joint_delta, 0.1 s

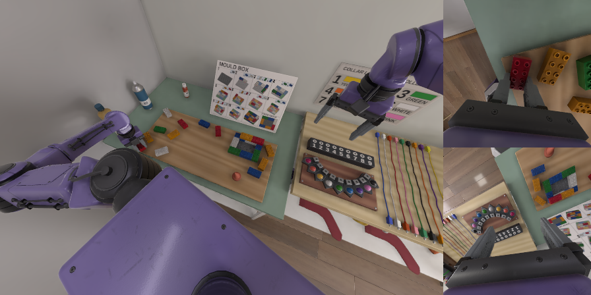R joints 135 10 49 77 114 93 -163, 538 -56 355, 0 0 -100, 0 100 0, 94. L joints 101 134 58 104 -81 -82 -102, 159 628 32, 0 0 -100, 98 -18 0, 31. Torso joints 762. Base. Head 38 59. Camera 103 42 704, 40 31 -86, 61 -79 0

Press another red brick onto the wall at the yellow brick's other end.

R500501500501500500500500 L477505541535523468501490 B500500500
